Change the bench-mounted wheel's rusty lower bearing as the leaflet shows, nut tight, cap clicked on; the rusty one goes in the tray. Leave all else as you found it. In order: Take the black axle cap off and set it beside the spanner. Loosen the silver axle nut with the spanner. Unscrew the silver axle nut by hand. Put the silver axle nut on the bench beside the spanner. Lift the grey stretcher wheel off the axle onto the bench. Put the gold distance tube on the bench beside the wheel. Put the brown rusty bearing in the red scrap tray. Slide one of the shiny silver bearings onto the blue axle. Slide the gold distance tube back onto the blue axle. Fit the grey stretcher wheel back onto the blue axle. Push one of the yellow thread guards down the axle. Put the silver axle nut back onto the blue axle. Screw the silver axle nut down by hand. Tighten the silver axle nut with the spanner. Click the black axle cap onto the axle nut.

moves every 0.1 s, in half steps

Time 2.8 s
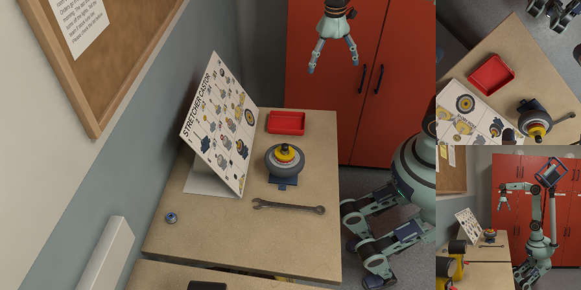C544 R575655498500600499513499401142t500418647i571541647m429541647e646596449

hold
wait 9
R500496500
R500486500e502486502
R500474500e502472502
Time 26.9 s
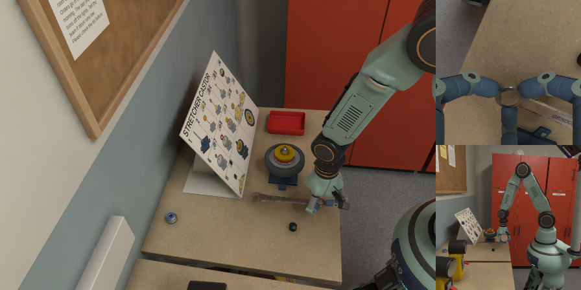C544 R552710398500600500402500521023t500481631i517511631m484511630e579568376

Ri478486479
Rt500517488i478486480m521486481
Ri478486481
R500490500500498502500i479487481m520487482
R500474502500494502500t500516489i479487482
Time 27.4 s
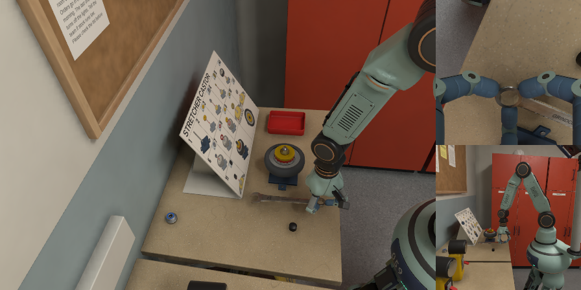C544 R552709398500600500402500521023t500481631i517511631m484511630e580567376

R504458513500488500500m520487483
R511446531500482500500
R518446548500480500500
R523456563500480500500
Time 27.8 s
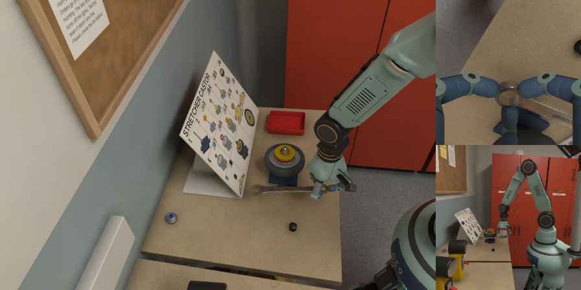C544 R555699404500600500400500509023t500481631i517511631m484511630e589563373

R526462573500478500500
R529464574502478500500
R529466576502478500500
R529466576502478500500
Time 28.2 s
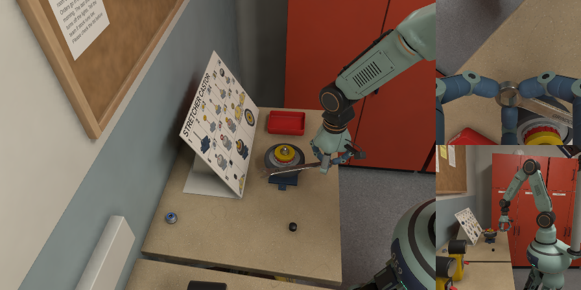C544 R560690420500600500400500492023t500481631i517511631m484511630e594562376

R529466576502478500500
R531464576500480500500
R531464576500480500500
R529466576502478500500t500515489i480488482m519487483
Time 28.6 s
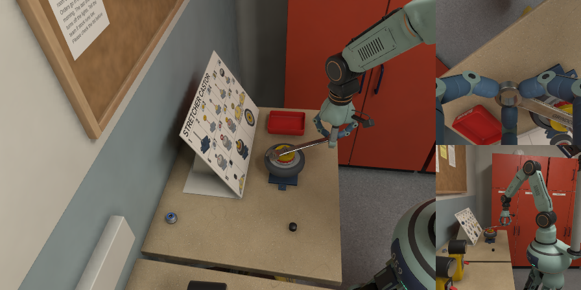C544 R566684435500600499402500478023t500481631i517511631m484511630e597562381

R527466577502478500500
R529466576500478500500
R529476576500478500500
R529494576502478500500
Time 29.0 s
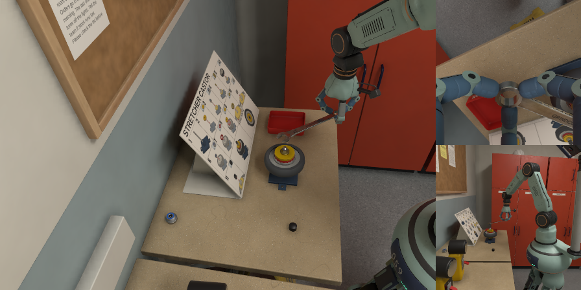C544 R573676454500600499409500459023t500481631i517511631m484511630e599564388

R526520569502482500500
R518548548500488502500
R511558527500492502500
R504548510
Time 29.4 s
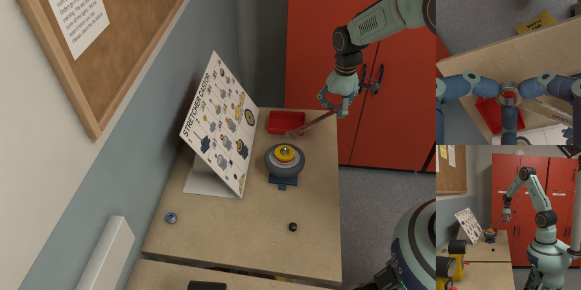C544 R577684466499600499414499450023t500481631i516511631m484511630e597570400

R500530502502500500500
hold
R500502498
hold
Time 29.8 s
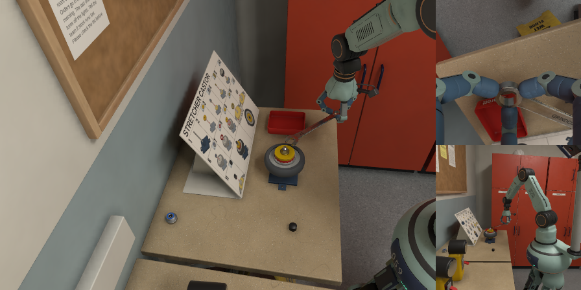C544 R577688466500600500414500450023t500481631i516511631m484511630e597571402

hold
R500498498
R499498494
R496500490498498500500
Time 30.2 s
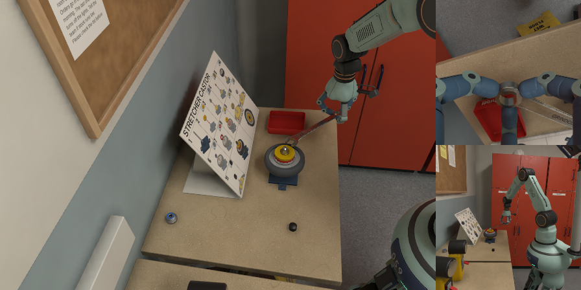C544 R577688465500600500414500450023t500481631i516511631m484511630e597571401

R494500491
R495498493500498502500
R495498493
R496500490
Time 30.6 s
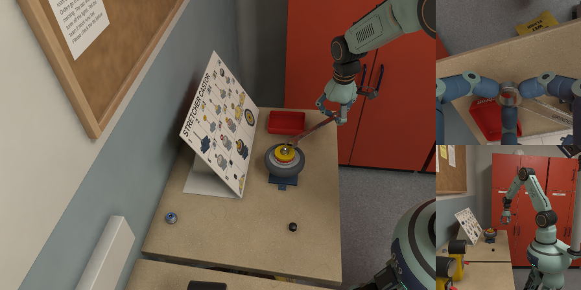C544 R576688463500600500414500448023t500481631i516511631m484511630e596570400

R495500493
R495500495
R495500495
R495500495
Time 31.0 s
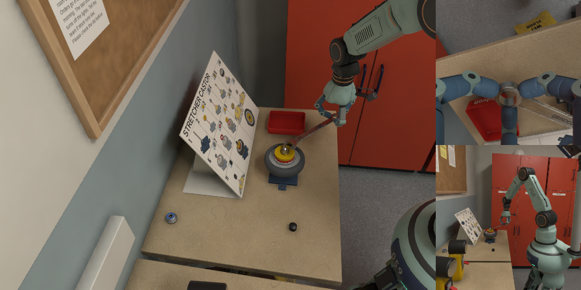C544 R575689462500600500414500449023t500481631i516511631m484510630e596570399

R493500495
R493500495
R493500495
R493502495
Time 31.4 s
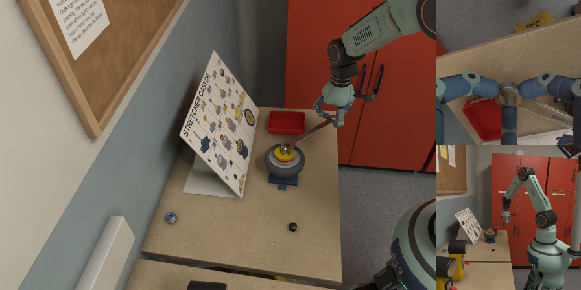C544 R573689461500600500414500449023t500481631i516511631m484510630e595570399

R493502495
R493502495
R493502495
R495502495
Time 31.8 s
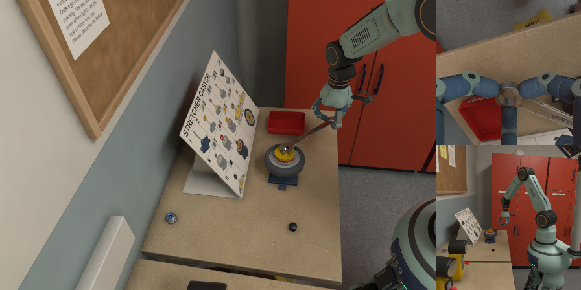C544 R572689460500600500414500448023t500481631i516511631m484511630e595570398

hold
hold
hold
R493498509500492500500
R487498518500486500500
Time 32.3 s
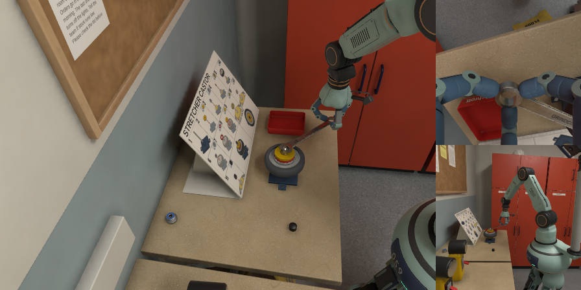C544 R572689460500600500415500448023t500481631i516511631m484510630e594570399

R485500521498484500500
R485500519498486500500
R490498514500490502500i479487482m520487483
hold
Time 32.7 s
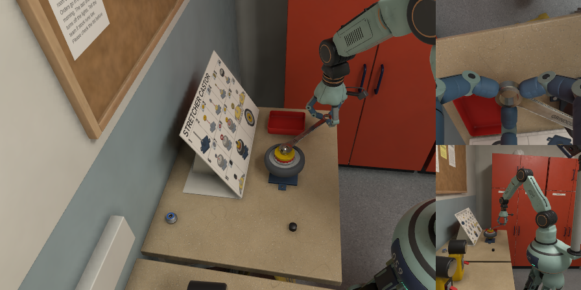C544 R569689464500600500421500438023t500481631i517511631m484510630e593572401

R497498505
hold
R495500507t500515490i479487482m519488484
R487500516500490500500
R476498528500480500500
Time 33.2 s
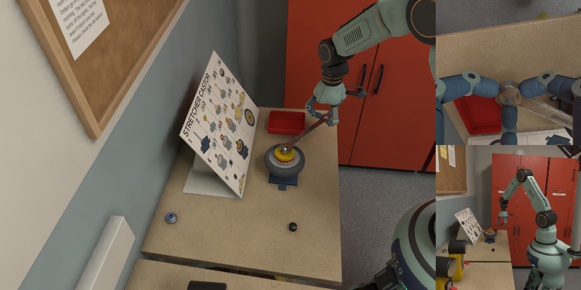C544 R568689465500600500423500436023t500481631i517511631m484510630e592573402

R464498539500472502500i480487482m518489484
R454500542500466502500m517489485
R450500541500464500500i480488483m517489486
R447500537500464500500t500514490
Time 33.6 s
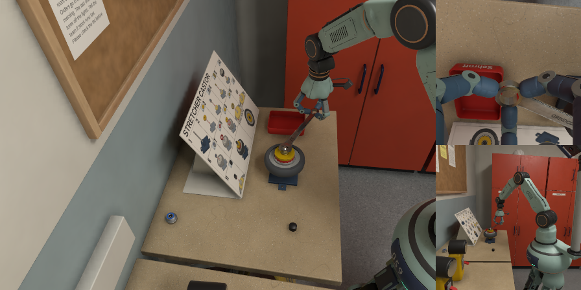C544 R559689473500600499441500419023t500480631i517511631m484510630e588578408

R454500528500468502500
R466500518500478502500
R483498509500488502500
hold
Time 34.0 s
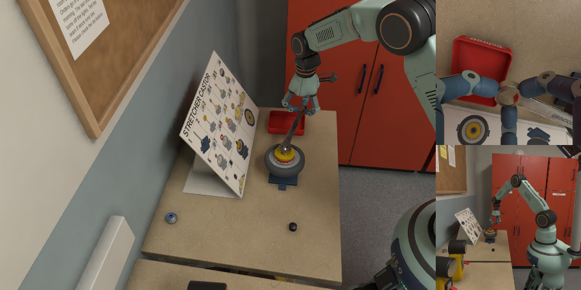C544 R552690477500600499456499410023t500480631i517511631m484510630e585582411

hold
R500500500
hold
R502500498500502500500
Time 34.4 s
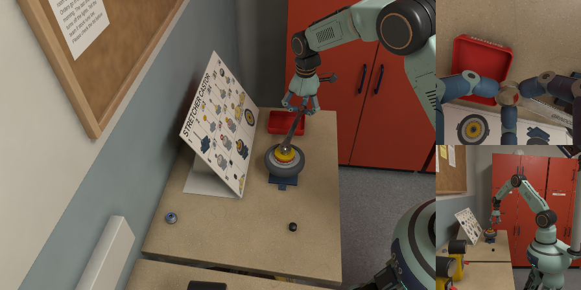C544 R552690477499600500456500410023t500480631i517511631m484510630e585582411

R504498497
R504498499500502500500
hold
R502500510
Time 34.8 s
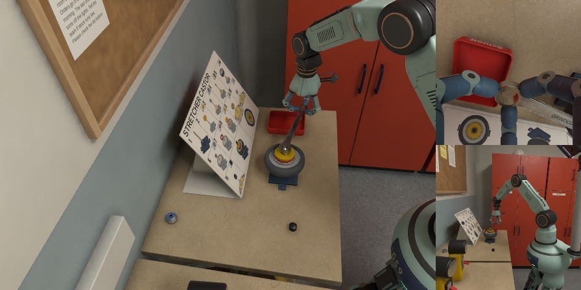C544 R553689477500600500455500411023t500480631i517511631m484510630e585582411

R503500520
R506500525
R507498527
R505490532
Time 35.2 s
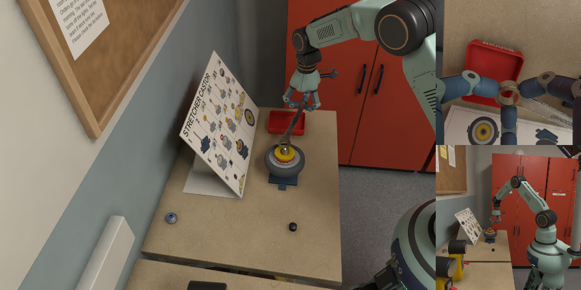C544 R554689483500600500455500411023t500480631i517511631m484510630e585584414

R506478534i481487483m517490486
R506462521
R503446508500502500500
R500430490500506500500
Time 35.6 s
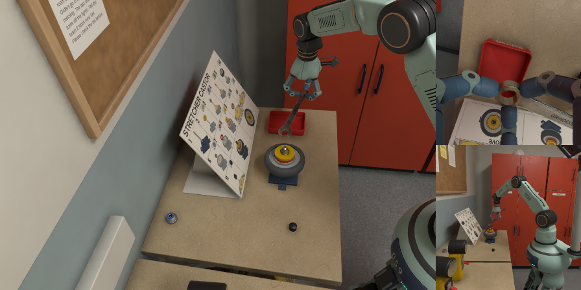C544 R555680487500600500454500411023t500480631i517511631m484510630e587584414

R500424474498512500500
R500442449498522500500t500515490i481486482m518490485
R498468429498530500500
R496496417498534500500
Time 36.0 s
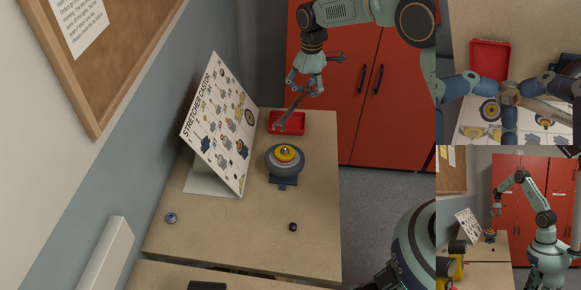C544 R554669474500600500439500421023t500480631i517511631m484510630e589575404

R496516417498536500500
R498528417498536500500
R498532417498534500500
R498532415498536500500
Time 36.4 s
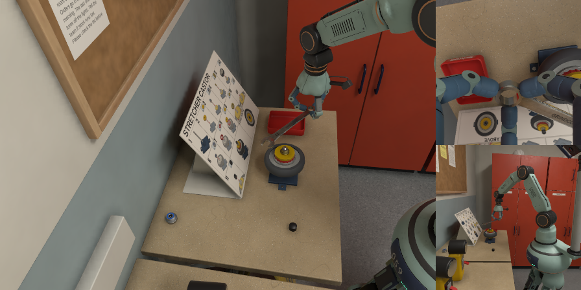C544 R554676456500600500419500441023t500480631i517511631m484510630e591569393

R498530415498536500500
R498530417498536500500
R498532417498536502500
R498532415498536502500
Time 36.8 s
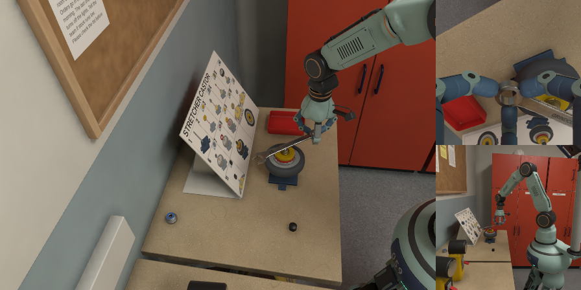C544 R554683437500600500406500465023t500480631i517511631m484510630e592565384

R498530415498534500500
R498532415498536500500
R498532417498536502500
R498532417498536502500
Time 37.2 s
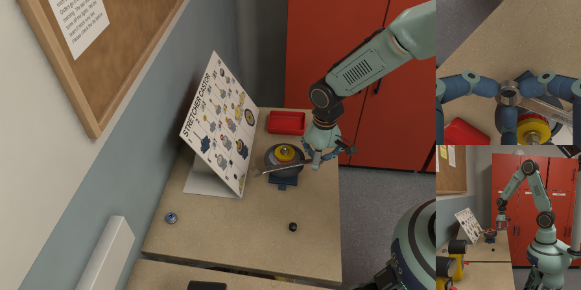C544 R554690419500600500400500492023t500480631i517511631m485510630e592563377

R496532417498536500500
R497538419498534500500
R498544425498532502500
R500556441498526502500
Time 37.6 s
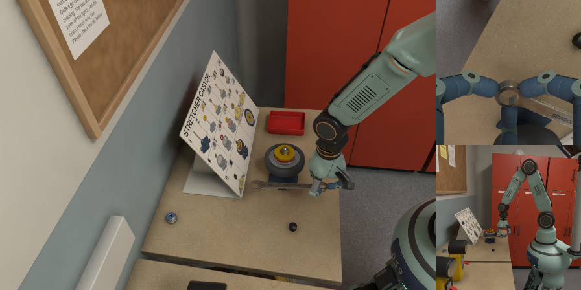C544 R553698403500600500401500515023t500480631i517511631m485510630e589563373

R499564460498518502500
R499556480m517490486
R501540494500502500500
R502520498
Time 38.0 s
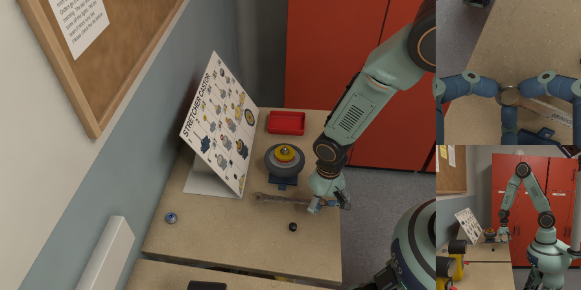C544 R554711398501600500403501523023t500480631i517511631m484510630e580568376

hold
hold
hold
R498500502
R498500502500500502500
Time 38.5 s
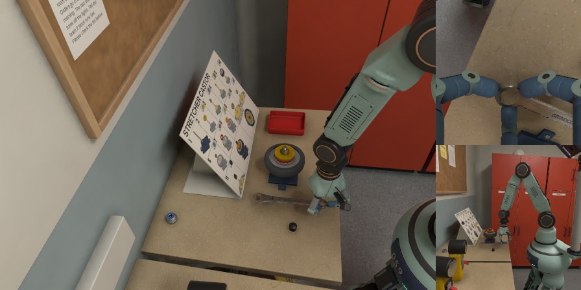C544 R554711398500600500403500523023t500480631i517511631m484510630e579568377

R500504500
R500514500
R500524500500498500500
R498528502i480486481m517490487
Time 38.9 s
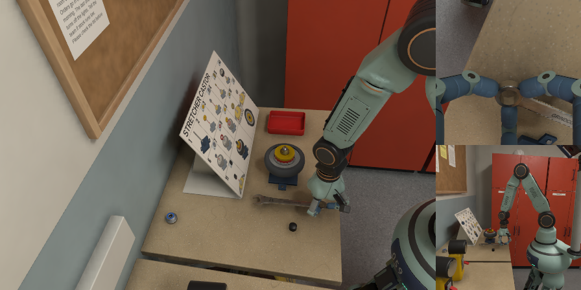C544 R554714398500600500403500522023t500480631i517511631m484510630e576570379

R498524500500498502500
R500518500
R502510500500500500500t500508495i489492491m509495494
Rt500500499i499500500m501500500
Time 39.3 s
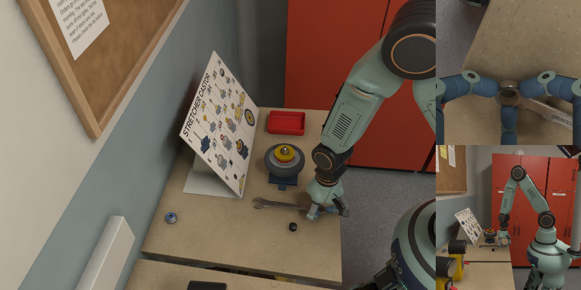C544 R553718398500600500402500522023t500480631i517511631m484510630e573573381

Rt500498499i502501500m498501500
R500500500t500496500i504502500m496502500
Rt500493500i506503500m494504500
Rt500493501i507503501m493503501
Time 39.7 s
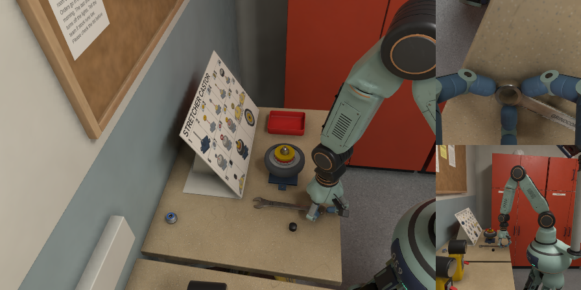C544 R553718398500600500402500522030t500476631i520513631m481512631e573573381

Rt500496501i504502501
Rm497501501
hold
hold
Rm500500501
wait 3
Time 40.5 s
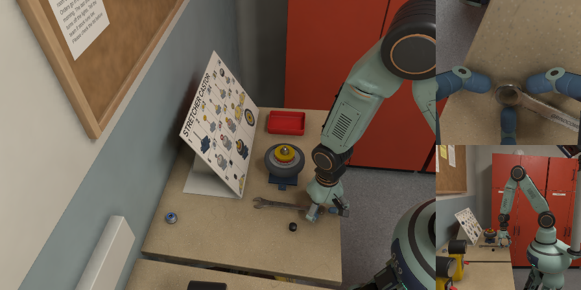C544 R553718398500600500402500522040t500472632i524514632m476514633e573573381

R500480500500506500500
R498456500500518500500t500505501i496497501m504498500
R495434507500546500500
R490420516500576500500t500504500
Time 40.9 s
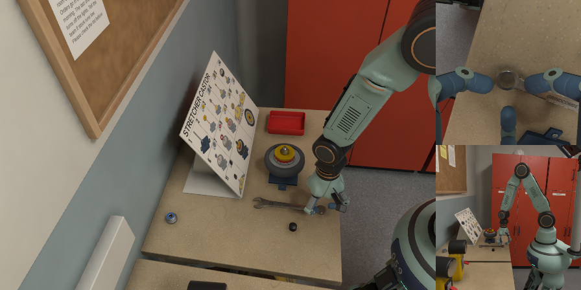C544 R553712398500600500405500532036t500474633i523513633m477513633e580568377

R485416531500590500500t500501499i498499499m503498499
R477420542500594500500t500501500i499500500m501499500
R469426554498596500500t500501499i496498498m503498498
R466430561498594500500t500499500i499500500m500500501
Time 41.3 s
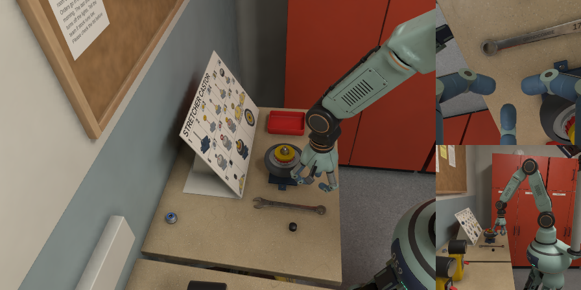C544 R548692407500600500454500589029t500477633i520512632m481511632e590562372

R464430565500594500500t500500501i501500500m499500500
R464430563500594500500t500500501i502501501
R464432563500596500500
R466440561500594500500
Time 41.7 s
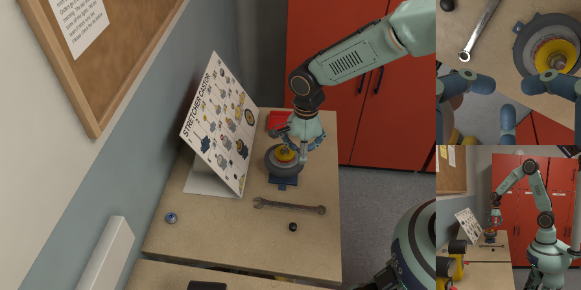C544 R540676421500600500525500597030t500477633i520512633m480511632e591562374

R469456554500594500500
R473474547500594500500
R478498538500594500500
R483520529502594500500
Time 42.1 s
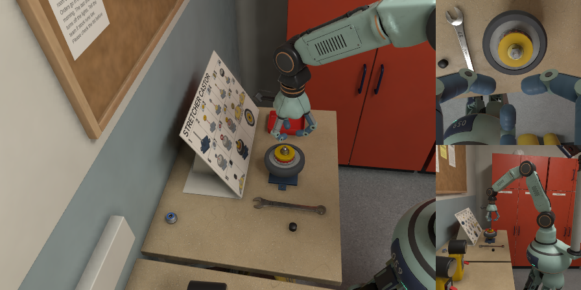C544 R534670431500600499577500564030t500477633i520512633m480511632e587565379

R489544520502594502500
R494564513500590502500
R497574507500576500500
R498574502500558500500
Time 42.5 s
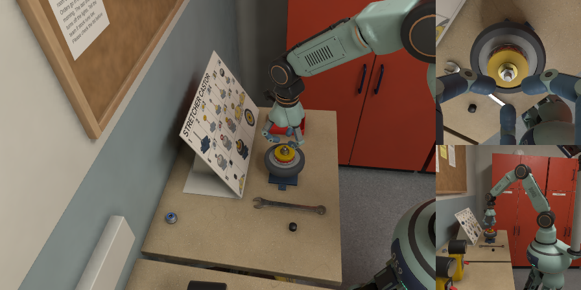C544 R532683435501600499600499494030t500477633i520512633m480511632e581570386

R500554498502530502500
R500530498t500506500i496497500m504498501
R502512500500500500500
Ri495497500m504498500
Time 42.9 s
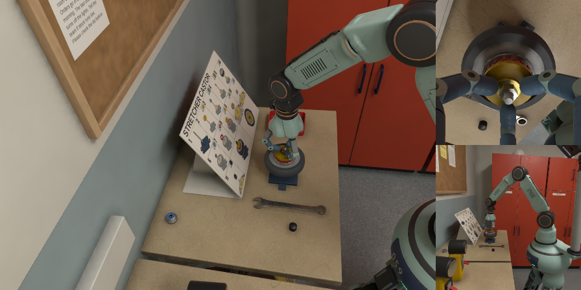C544 R532691435500600500598500480024t500481633i518510633m482510633e578572388

R500500500t500504500i495498500m505497500
Rt500504500i495498500m505497500
Ri495497500m505498500
Rt500499499i495497499m505497499
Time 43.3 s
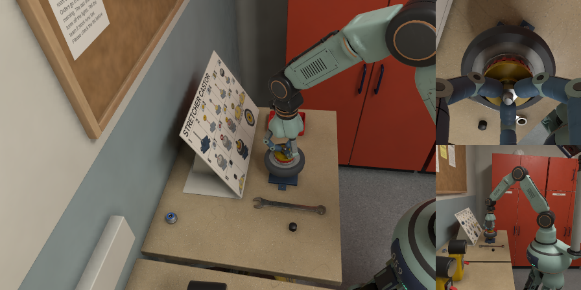C544 R532691435500600500598500481014t500485634i513508634m487508634e578572388

Rt500501498i498498498m503499498
Rt500504497i495497496m506497496
Rt500508495i492496493m509495493
Ri491495493
Rt500506496
R500498500
hold
Rt500506497
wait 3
R500496500
hold
hold
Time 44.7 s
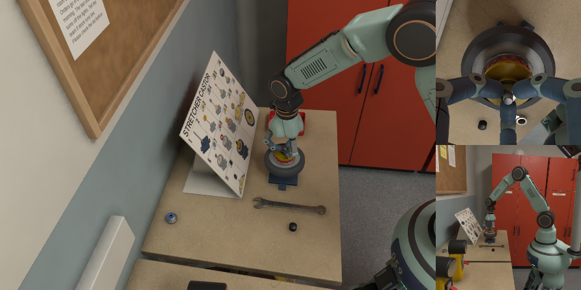C544 R532691435500600500598500481012t500486632i512507632m488507633e578572388

R500498500500456500500
R500498500500410500500
R500498500500394500500
R500498500500394500500
